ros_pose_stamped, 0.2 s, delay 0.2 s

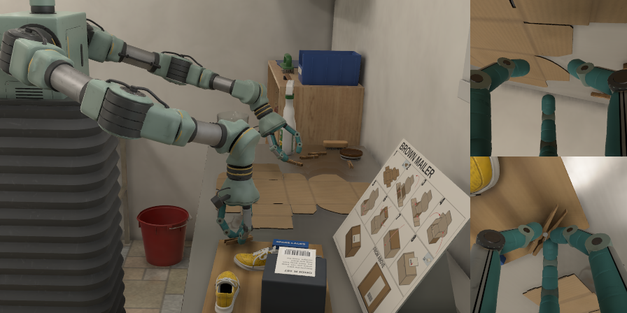R 553 -314 913, 0 0 -100, -44 90 0, 8, tips 0 -17 147, 7 7 144, -7 7 144. L 724 221 953, 52 -29 -80, -28 83 -48, 49, tips 0 33 147, 28 -16 146, -28 -17 147. Base. Camera 532 -1518 1487, 1 95 -30, 100 0 2
right_pose: {position: {x: 0.5533, y: -0.3145, z: 0.9129}, orientation: {x: 0.225, y: -0.974, z: 0.002, w: 0.001}}
right_gripper: {position: 0.0081}
right_thumb: {thumb_x: 0.0000, thumb_y: -0.0170, thumb_z: 0.1466}
right_index: {index_x: 0.0069, index_y: 0.0067, index_z: 0.1443}
right_middle: {middle_x: -0.0068, middle_y: 0.0066, middle_z: 0.1440}
left_pose: {position: {x: 0.7242, y: 0.2213, z: 0.9532}, orientation: {x: -0.203, y: 0.927, z: -0.209, w: 0.234}}
left_gripper: {position: 0.0493}
left_thumb: {thumb_x: 0.0000, thumb_y: 0.0327, thumb_z: 0.1468}
left_index: {index_x: 0.0282, index_y: -0.0162, index_z: 0.1461}
left_middle: {middle_x: -0.0282, middle_y: -0.0165, middle_z: 0.1465}
base: {forward: 0.0000, left: 0.0000, turn_left: 0.000}

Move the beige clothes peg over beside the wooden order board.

right_pose: {position: {x: 0.5544, y: -0.3176, z: 0.9018}, orientation: {x: 0.225, y: -0.974, z: 0.003, w: 0.000}}
right_gripper: {position: 0.0000}
right_thumb: {thumb_x: 0.0000, thumb_y: -0.0086, thumb_z: 0.1431}
right_index: {index_x: 0.0023, index_y: 0.0015, index_z: 0.1413}
right_middle: {middle_x: -0.0023, middle_y: 0.0014, middle_z: 0.1410}
left_pose: {position: {x: 0.7242, y: 0.2215, z: 0.9529}, orientation: {x: -0.203, y: 0.927, z: -0.210, w: 0.234}}
left_gripper: {position: 0.0495}
left_thumb: {thumb_x: 0.0000, thumb_y: 0.0328, thumb_z: 0.1464}
left_index: {index_x: 0.0284, index_y: -0.0165, index_z: 0.1462}
left_middle: {middle_x: -0.0284, middle_y: -0.0165, middle_z: 0.1464}
base: {forward: 0.0000, left: 0.0002, turn_left: 0.000}
